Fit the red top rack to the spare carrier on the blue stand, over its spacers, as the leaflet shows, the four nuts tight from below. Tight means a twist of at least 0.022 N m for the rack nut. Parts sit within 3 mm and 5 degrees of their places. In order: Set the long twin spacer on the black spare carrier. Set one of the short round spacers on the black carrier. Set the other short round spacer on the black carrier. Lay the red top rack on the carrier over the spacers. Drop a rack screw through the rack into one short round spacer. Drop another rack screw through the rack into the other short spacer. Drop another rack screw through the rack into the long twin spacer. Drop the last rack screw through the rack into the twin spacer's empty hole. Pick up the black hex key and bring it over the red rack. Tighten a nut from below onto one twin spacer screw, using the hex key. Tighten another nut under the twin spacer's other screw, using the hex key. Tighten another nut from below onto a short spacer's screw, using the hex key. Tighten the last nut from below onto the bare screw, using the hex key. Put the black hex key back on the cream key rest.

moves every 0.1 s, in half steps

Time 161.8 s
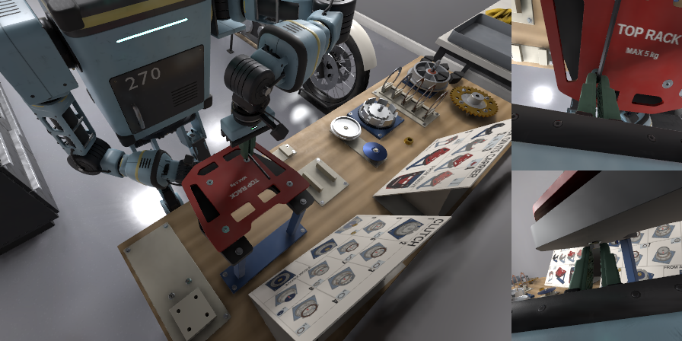C556 R502653353585454474470500405011e379673380 L501635354500600500418500443005e549579414

L500500500500548500500
L500500500500590498500
L500500500500608498500e500506500
L500500500500612500500
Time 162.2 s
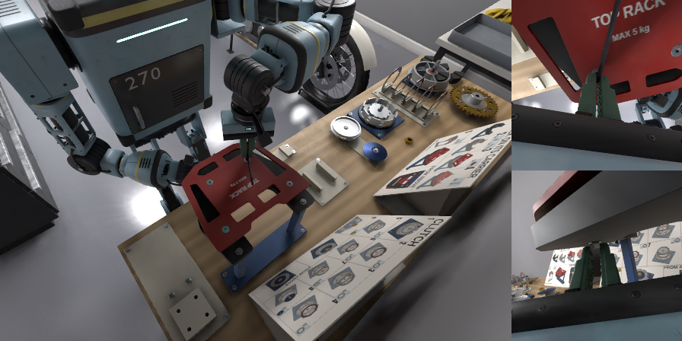C556 R502653353585454474470500405011e379673380 L501635354500600500400500497005e549580414

L500500500500612500500
R500500500 L502502500500612498500e502504500
L500500500500612498500
L500500500500612500500
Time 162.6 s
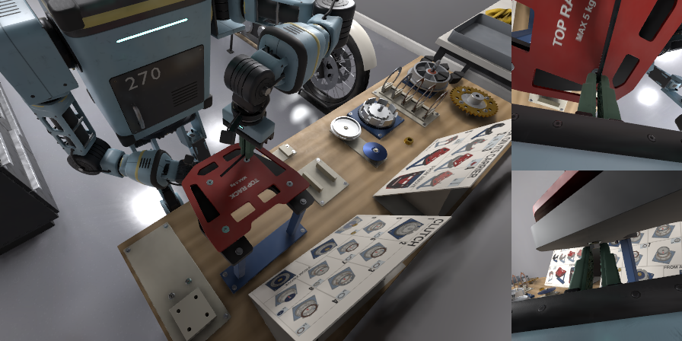C556 R502653353585455474470500405011e379673380 L501635354500600500432500573005e549582414

L500500500500612500500
L502500500500614498500e500502500
L500500500500614498500
L500500500500612498500
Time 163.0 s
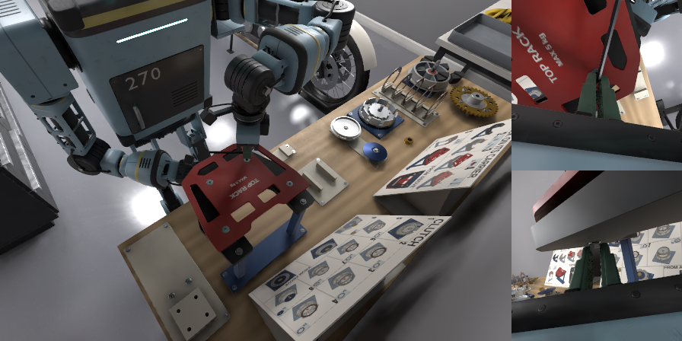C556 R502653353585454474470499405011e379673380 L501635354500600500512500599005e549583414

L500500500500612500500e500504500
L500500500500612500500
L500500500500612500500
L500500500500612498500e500502500
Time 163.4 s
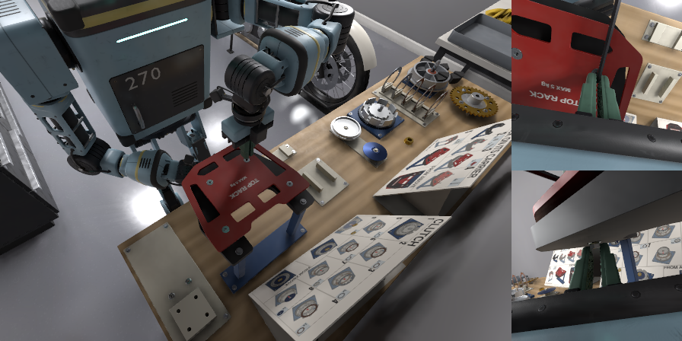C556 R502653353585454474470499405011e379673380 L501635354500600500583500556005e549585413

L500500500500612498500
R500498500502498500500 L500500500500614500500
R502498502502484500500 L500500500500614500500e500504500
R501498504500468500500 L500500500500604500500
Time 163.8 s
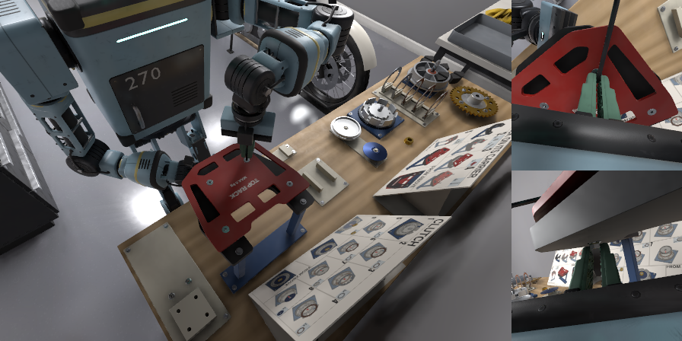C556 R502653353586455478475500403011e378673376 L501635354500600500596500474005e549586413

R501498504498460500500 L500500498500564500500
R501498504500458500500 L500500500500524500500
R501498506500460500500
R501498506500460498500
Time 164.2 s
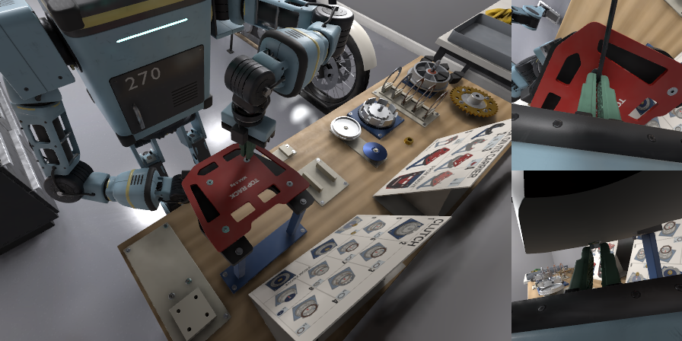C556 R502653353589455504505500400011e377667351 L501635354500600501585500447005e549586413

R501498506500460498500
R499498506498462500500
R499498506498464500500
R499498506500464500500
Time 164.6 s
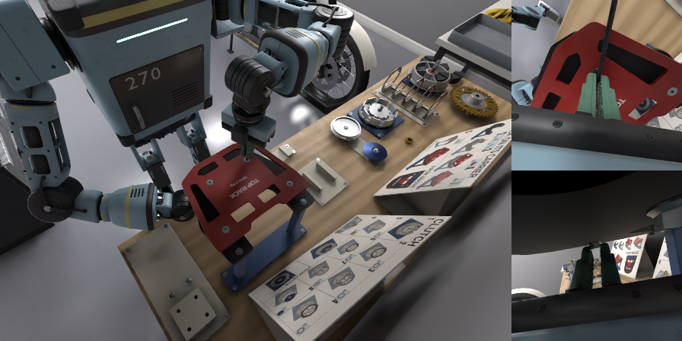C556 R502652353584455529533500406011e381657333 L501635354500600501585501447005e549586413

R499498506500468500500
R499498504498472500500
R499498504498478498500
R499498504500482498500
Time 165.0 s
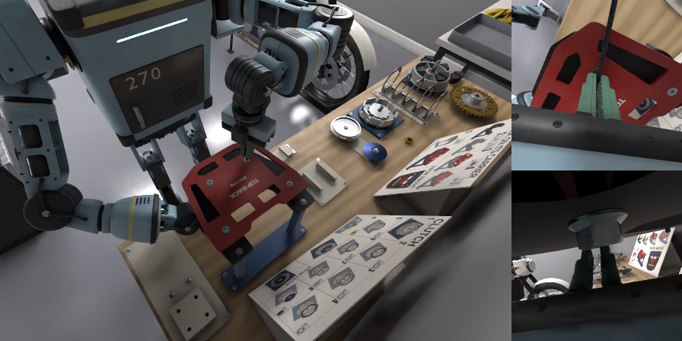C556 R501652353576455546552500414011e387650325 L501635354500600500585500447005e549586413

hold
R499498504500496500500
hold
hold
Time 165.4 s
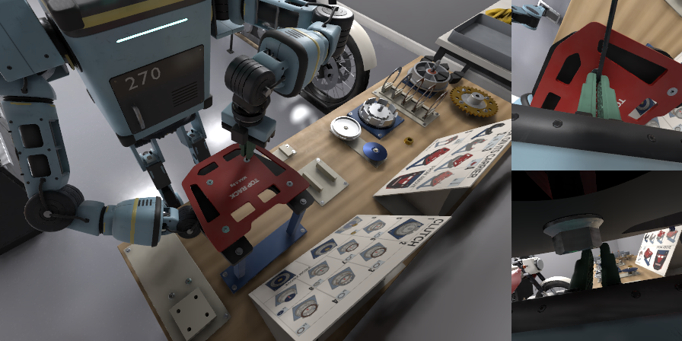C556 R501652353574455550556500417011e389649324 L501635354500600500585500447005e549586413

R498498502500488498500
R498498502500474498500
R498500502500470498500
R498500502500470500500
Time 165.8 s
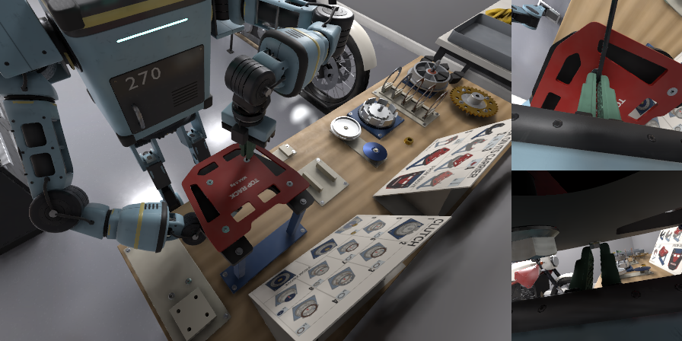C556 R501652353566455560568500426011e395646321 L501635354500600500585500447005e549586413

R498500502500472500500
R498500502500474500500
R500500502500478500500
R500500502498484500500
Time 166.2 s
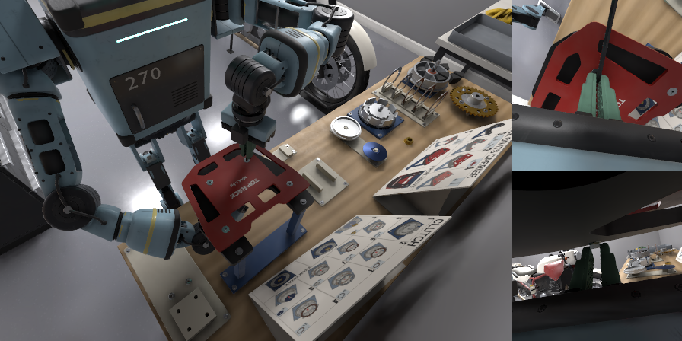C556 R501652353553455572581500441011e404642321 L501635354500600500585500447005e549586413

R500500502498492500500
hold
hold
R500500500500500500510
